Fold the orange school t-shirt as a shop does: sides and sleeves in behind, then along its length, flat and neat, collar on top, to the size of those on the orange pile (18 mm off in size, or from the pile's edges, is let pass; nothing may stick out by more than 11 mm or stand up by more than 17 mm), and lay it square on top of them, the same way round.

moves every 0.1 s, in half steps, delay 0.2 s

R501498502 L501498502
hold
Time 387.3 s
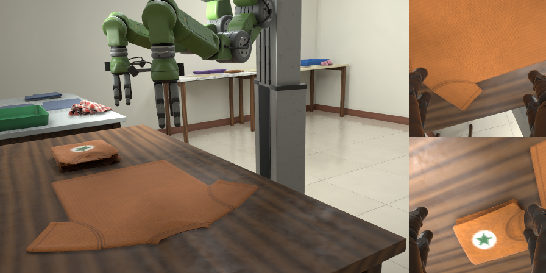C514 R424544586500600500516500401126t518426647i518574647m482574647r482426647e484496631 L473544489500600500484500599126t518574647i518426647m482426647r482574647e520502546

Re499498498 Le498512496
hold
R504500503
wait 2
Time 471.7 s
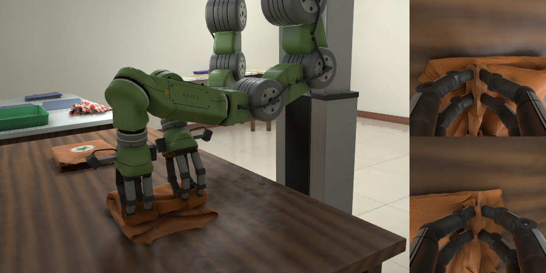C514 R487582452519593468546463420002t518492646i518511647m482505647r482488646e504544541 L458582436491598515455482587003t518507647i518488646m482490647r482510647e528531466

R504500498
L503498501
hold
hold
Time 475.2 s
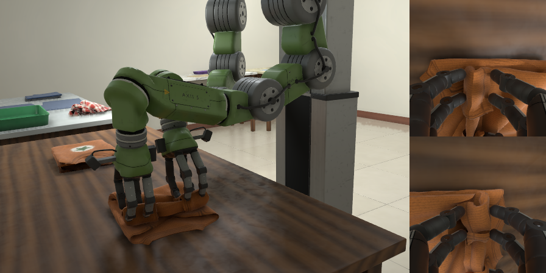C514 R486581451519593468546462420031t518477647i518523646m482523647r482477647e504543540 L458581435491598515455483587030t518523647i518477646m482477647r482523647e528531466

R504496495 L506496494
R508496494 L508496494497502499500
R509496491 L510496490496502497500
R508494489497500499500 L511496487496500497500
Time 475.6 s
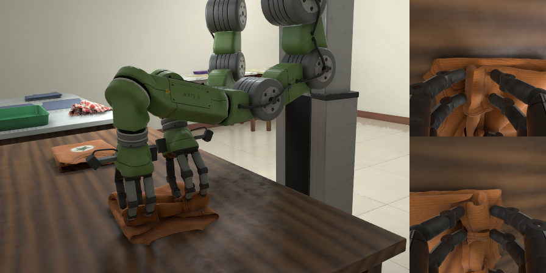C514 R487581450519593468546462420031t518477647i518523646m482523647r482477647e504543539 L458581434491598515455482587030t518523647i518477646m482477647r482523647e528531466

R510494488 L509494484496500497500
R511492487 L511492483496500497500
R510488485 L513488482
R510484488 L513484482497500499500e498498492
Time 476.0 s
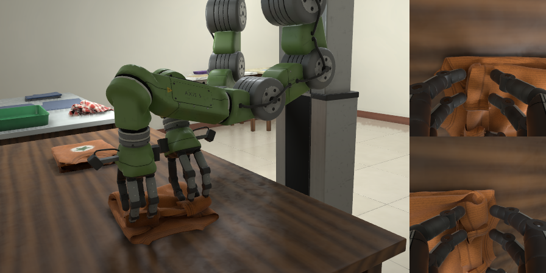C514 R489580447519592467546462420031t518477647i518523646m482523647r482477647e504542537 L460580430493599513455485588030t518523647i518477646m482477647r482523647e528530465

R510480493 L509480484e495496491
R508474498 L508476485e495494491
R505470504 L507470487
R502468508 L506468490503500501500
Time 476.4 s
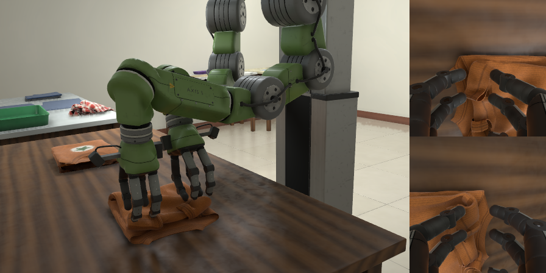C514 R491577444519592467546462420031t518477647i518523646m482523647r482477647e504541535 L463577426494599511455487588030t518523647i518477646m482477647r482523647e528530464

R501466511 L505464493
R500466513 L505466493503500501500
R500470516503500501500 L504468495504500503500
R499474514 L504472498
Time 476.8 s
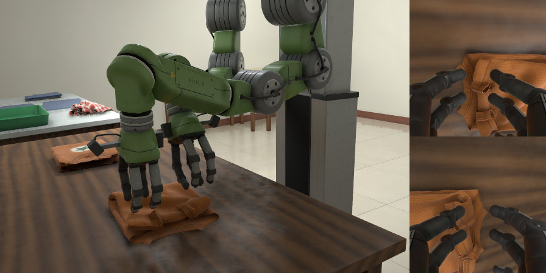C514 R491571445519592466546461420031t518477647i518523646m482523647r482477647e504539534 L464571423493599512455486588030t518523647i518477646m482477647r482523647e527526462

R499476512 L502476499
R500482509 L502482499503500501500
R500488504 L502488499
R500494504
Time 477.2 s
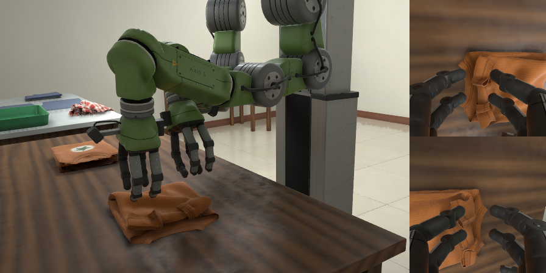C514 R491565448519593467546462420031t518477647i518523646m482523647r482477647e504537535 L464565422492599514455484588030t518523647i518477646m482477647r482523647e527522461

L501496502
hold
hold
hold
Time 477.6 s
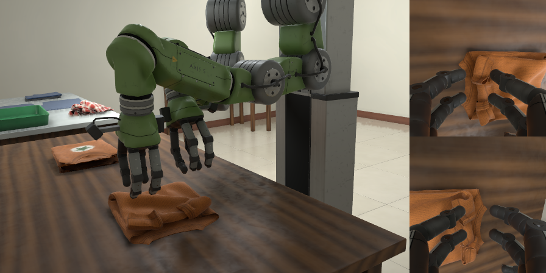C514 R491563448519593468546462420031t518477647i518523646m482523647r482477647e503537535 L464563421491598515455483588030t518523647i518477646m482477647r482523647e527521460

R500498504t500495500i500505500m500506500r500495500 Lt500506500i500495501m500495500r500506500
R498498505t500489500i500511500m500511500r500489500 Lt500511500i500489501m500489500r500511500
R497498511t500484500i500516500m500516500r500484500 Lt500516500i500484500m500484500r500516500
R496498514t500483500i500518500m500518500r500482500 Lt500517500i500482500m500482500r500518500
R493498517499498503500t500482500i500519500m500519500r500481500 Lt500518500i500481500m500481500r500519500
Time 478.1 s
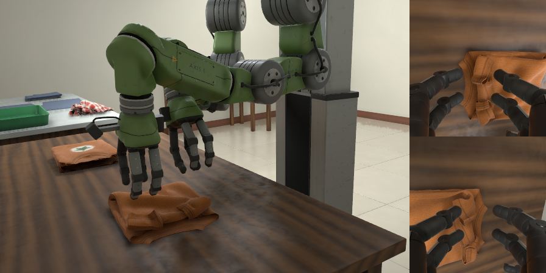C514 R490563449519593468546462420044t518469647i518530647m482530647r482470647e503537535 L464563421491598515455483588044t518531647i518471647m482470647r482530647e527521460

R491498521499494503500t500482500i500519500m500519500r500481500 Lt500518500i500481500m500481500r500519500
R487498523499492503500t500483500i500519500m500519500r500481500 L502498504498502501500t500518500i500481500m500481500r500519500
R485496524497492504500t500485500i500516500m500516500r500484500 L502498504499504503500t500514499i500486499m500486499r500514499
R485498526497490504500t500490499r500490499 L501498502499508503500
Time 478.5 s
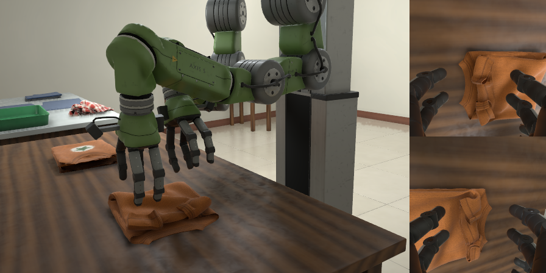C514 R488563452519593468549463421089t518447647i518552647m482552647r482448647e503537537 L464563421491598515456483588089t518553647i518448647m482448647r482552647e527521460

R483498527497488504500 L501498502499510503500t500503500
R481498528498486505500 L501498502499512503500m500499500
R478498527498484505500r500499500 L501498502499512503500t500499500i500499500r500501500
R477500526497484506500 L501498502498514505500
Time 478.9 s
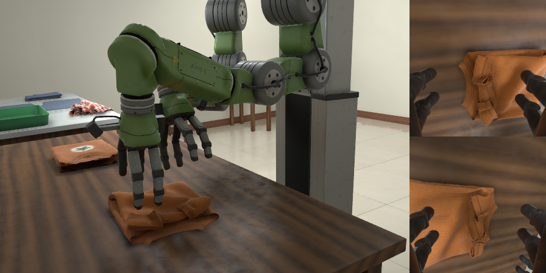C514 R485563458519593467556462426114t518435646i518565647m482565647r482435647e503538541 L464563421490598515462482591110t518564647i518438646m482437646r482562646e527521460

R476500527497482506500 L504498503498518505500
R475500525497480506500 L505498504498520505500
R476502522495480507500 L505498504499520507500
R475504520496478509500 L506496503499522507500
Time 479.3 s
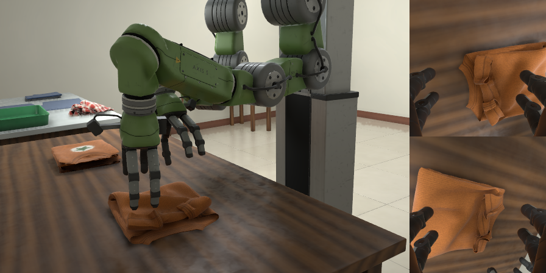C514 R479563463519593467568464436115t518434646i518565647m482565647r482434647e502538544 L465563421489598516474482595110t518563646i518437646m482437646r482563646e528522460

R475504518496476509500 L506496503499524507500
R474504514496476509500 L507496505499524507500
R474506511494476510500e494496501 L508498507499526507500e504514500
R476506510494476510500e489502501 L507496510498528508500e501510497
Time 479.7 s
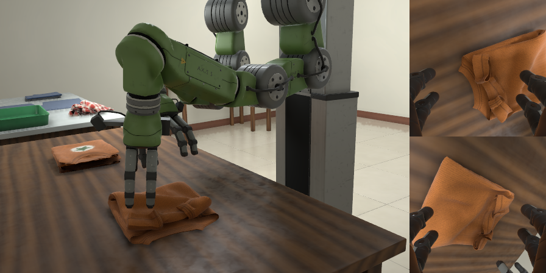C514 R473564467519593467580466450115t518434646i518565647m482565647r482434647e500537546 L466563422486598517491481598110t518563646i518437646m482437646r482563646e529523461

R478508510493474508500e495502498 L507496512498528510500e507508505
R477508508494474510500e490500498 L508496516500528509500e508508507
R480508504494474510500 L508498519499528507500
R481510503494474510500 L507500521498530508500
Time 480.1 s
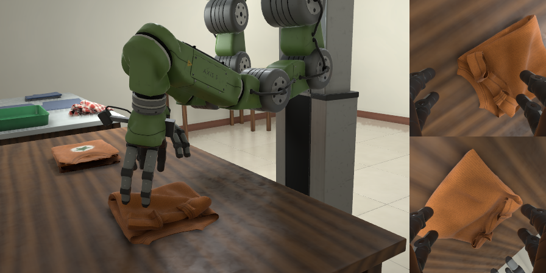C514 R468566469519592467590470468115t518434646i518565647m482565647r482434647e498537547 L467562424484597519514483598110t518563646i518437646m482437646r482563646e531525461

R483510502494474510500 L508500523498530510500
R487510500494474510500 L507500526500530509500
R487510500494476510500 L506500528499528507500
R489510501494476510500 L505504531498528508500
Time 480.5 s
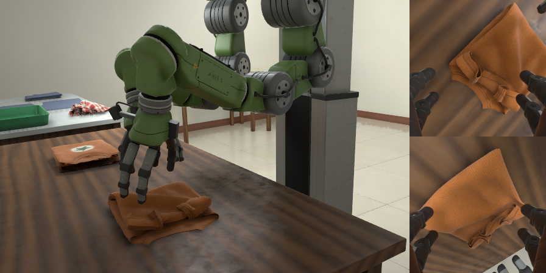C514 R464568469519592466596476489115t518434646i518565647m482565647r482434647e497537547 L468563428482596522536486592110t518563646i518437646m482437646r482563646e533528464

R492510502494476510500 L505504531498530510500
R494510501495476507500 L505506531500528509500
R494510501495476507500 L503506532499526507500
R496510500496478509500 L503508530499526507500
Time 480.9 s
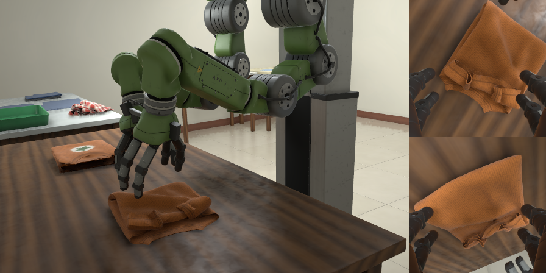C514 R461570468519592466598482506115t518434646i518565647m482565647r482434647e496537546 L469563434481595525554489583110t518563646i518437646m482437646r482563646e536529467

R498508501496480509500 L502508529499526507500e509498513
R498506501495480507500 L501508527499524507500
R499506503495482507500 L502510526499522507500
R501506502497484506500 L501512522498520505500
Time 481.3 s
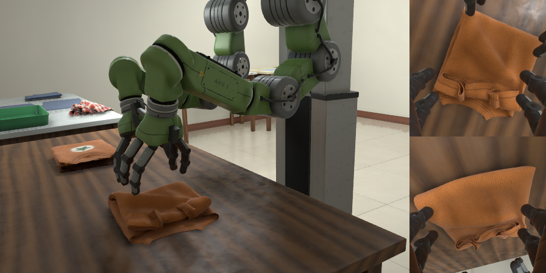C514 R460573468519592467596489525115t518434646i518565647m482565647r482434647e495537546 L469565441481594528572494569110t518563646i518437646m482437646r482563646e538531470

R501504502496484505500 L500510521500518504500e505502504
R501504502496486505500 L500510518500516504500e505500504
R501502502497488506500 L500510513500514504500e504506503
R501500502497488504500 L501510511500512504500e503506501
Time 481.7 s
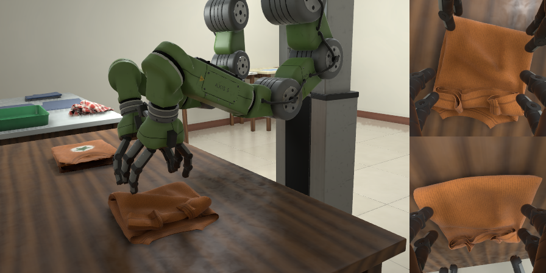C514 R460574468520592466592494538115t518434646i518565647m482565647r482434647e495537546 L469568445481593531582498557110t518563646i518437646m482437646r482563646e539532471

R501498502497490504500 L500508509500510504500e503502501
R501498502497494504500 L500508509499508503500e503500501
R501498502499496503500 L501508506499506503500e501500502
R501498502500496500500 L500506504499504503500e500502500
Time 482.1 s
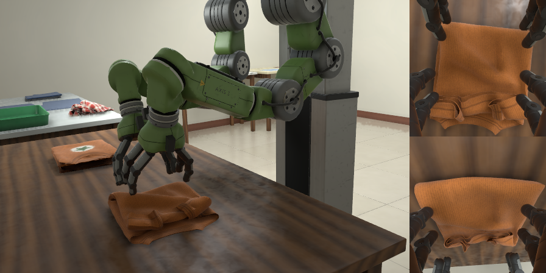C514 R460575468520592466589498545115t518434646i518565647m482565647r482434647e495537547 L469570447481593532587500550110t518563646i518437646m482437646r482563646e540533472

L502504504e499504498
L501502502
L501500502
hold
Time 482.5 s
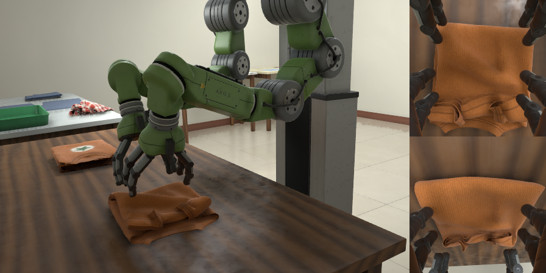C514 R460575468520592466588498547115t518434646i518565647m482565647r482434647e495536546 L469572448481593532588502548110t518563646i518437646m482437646r482563646e541533473

hold
R502500504 L501500502
R502502504 L501502502
R501506502 L501504502
R501508502498500501500 L502508504
R503510501 L500512504
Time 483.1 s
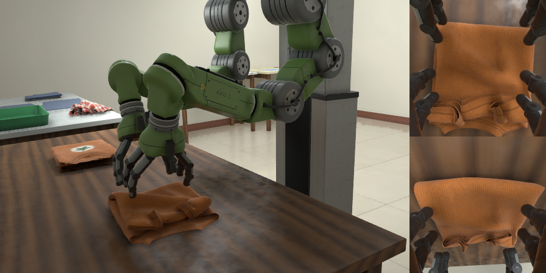C514 R460575468520592466588498547115t518434646i518565647m482565647r482434647e495537547 L469572448481593532588502548110t518563646i518437646m482437646r482563646e541534473

R504512503 L500514504
R502514504 L499514503501502497500
R501514502 L501516502
R501516502 L499518503500500500500
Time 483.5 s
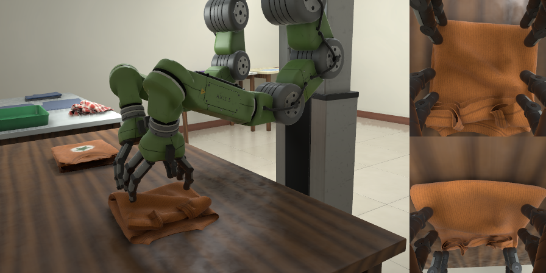C514 R460578468520592466588499547115t518434646i518565647m482565647r482434647e496538547 L469575448481593533588501548110t518563646i518437646m482437646r482563646e541535473

R501516502 L499518503
R502516504 L500518504
R504516503 L500516504500500500500
R504516503499500503500 L502516504
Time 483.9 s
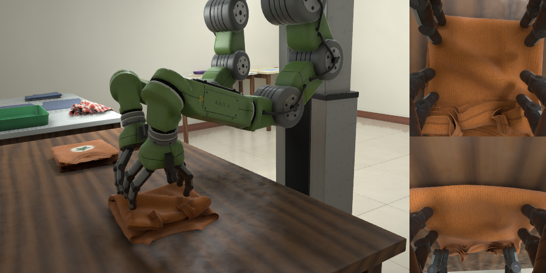C514 R460581468520592466588499547115t518434646i518565647m482565647r482434647e496539548 L469580448482593533588500547110t518563646i518437646m482437646r482563646e541537473

R501512502 L501514502
R501510502 L499512503
R501510502 L499508503500500500500
L501506502
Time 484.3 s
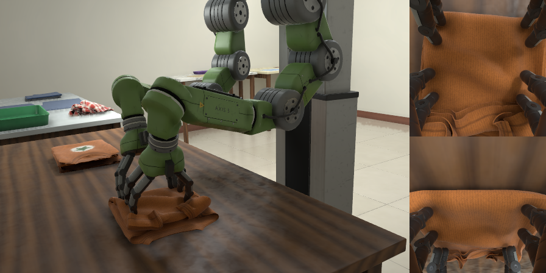C514 R460585468519592466588500547115t518434646i518565647m482565647r482434647e497540548 L468583449482593533588500547110t518563646i518437646m482437646r482563646e541539473

R502504504 L501504502
Rt500500501
hold
Rt500501501
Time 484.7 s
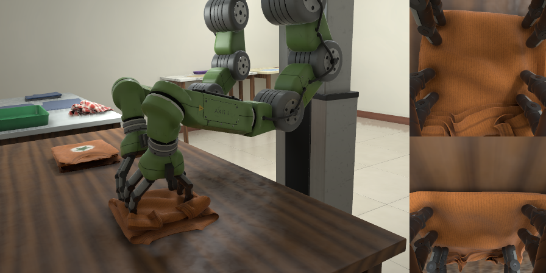C514 R460586469519592466588499547115t518434646i518565647m482565647r482434647e497541549 L468585449482593533588500547110t518563646i518437646m482437646r482563646e541539473

Ri500501499
Rt500501500
R501502502
hold
R501504502
Ri500499501
L503498501
hold
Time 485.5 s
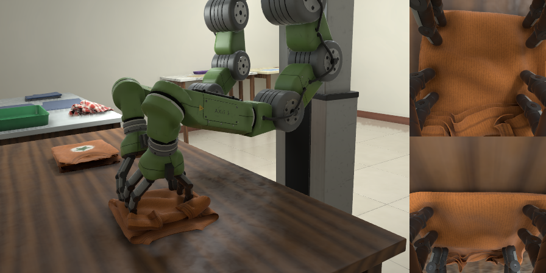C514 R460586468519592466588500547116t518434647i518567646m482565647r482434647e497541549 L468585449482593533588500547110t518563646i518437646m482437646r482563646e541539473

L504498498
L504500495
Ri500498501 L505500493
L506498490
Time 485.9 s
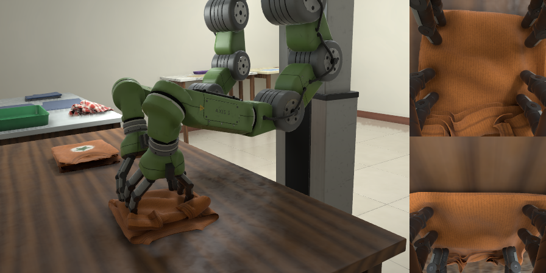C514 R460586468519592466588500547116t518434647i518566646m482565647r482434647e497541549 L469585449482593533588500547110t518563646i518437646m482437646r482563646e541539473

Rt501501500 L508498489
L508500489
L510500488
Ri500499500 L509498486
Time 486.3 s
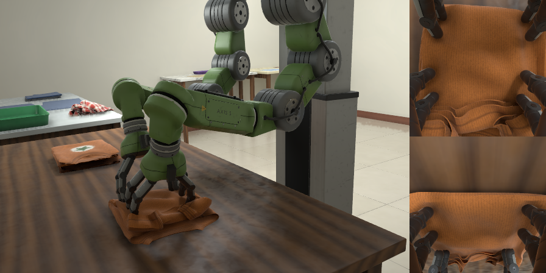C514 R460586468519592466588500547115t518434647i518566647m482565647r482434647e497541549 L470585446482593533588500547110t518563646i518437646m482437646r482563646e541539472

Rt500501500 L510498485
L510498485
L510500485
L510500485
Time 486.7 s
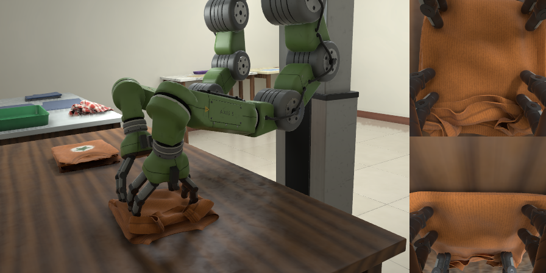C514 R460586468519592466588500547115t519435647i518566647m482565647r482434647e497541549 L472585443482593533588500547110t518563646i518437646m482437646r482563646e541539472

L510498485
L509498486
L509498486
Rt500501500 L508498489
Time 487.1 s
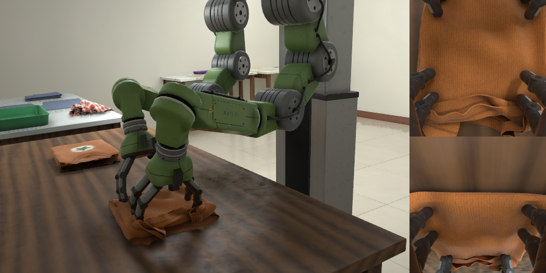C514 R460586468519592466588500547115t519435646i518566647m482565647r482434647e497541549 L474585439482593534588500547110t518563646i518437646m482437646r482563646e541538470

L506498490
L507500492
L505500493
Ri500498500 L504498495
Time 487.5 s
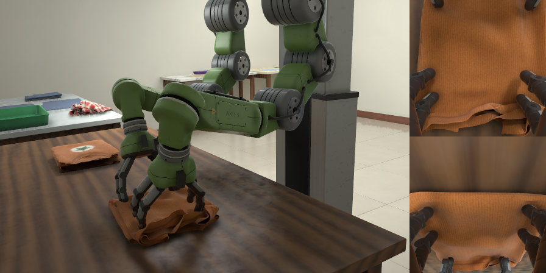C514 R460586468519592466588500547115t518435646i518566647m482565647r482434647e497541549 L475585436482593533588500547110t518563646i518437646m482437646r482563646e540538469

L504498498
Rt500501501i500499500
L503498501
hold
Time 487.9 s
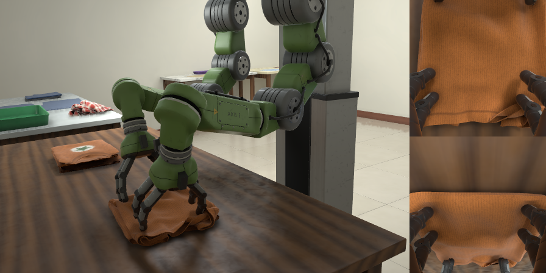C514 R460586468519592466588500547114t518435646i518565647m482565647r482434647e497541549 L476585435482593533588500547110t518563646i518437646m482437646r482563646e540538469

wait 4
Ri500501500 L502500499
L504500498
L503498496
L504498495
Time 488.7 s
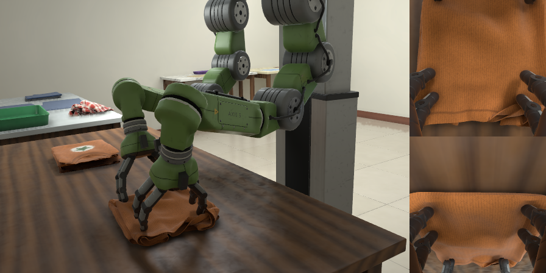C514 R460586468519592466588500547114t518435647i518565646m482565647r482434647e497541549 L476585434482593533588500547110t518563646i518437646m482437646r482563646e540538469

L506500494
L507500492
L509500491
Rt500500499 L510500490
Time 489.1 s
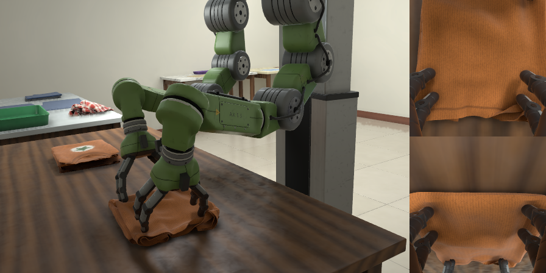C514 R460586468519592466588500547115t518435647i518565646m482565647r482434647e497541549 L477585433482593533588500547110t518563646i518437646m482437646r482563646e540538468

L511500487
L510500485498500501500
L510500485
Rt501500501 L510500485497500499500
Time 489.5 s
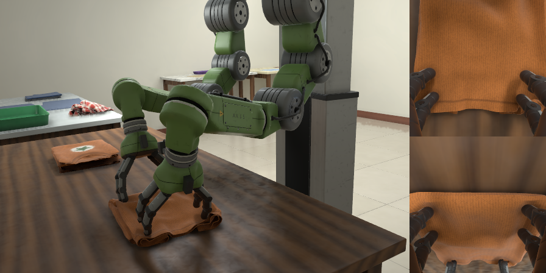C514 R460586468519592466588500547115t518435646i518565646m482565647r482434647e497541549 L479585431482593534588500547110t518563646i518437646m482437646r482563646e540538467

L512500484
L512500484497500499500
Rt500501501 L511500483497500499500
L513500482496500497500
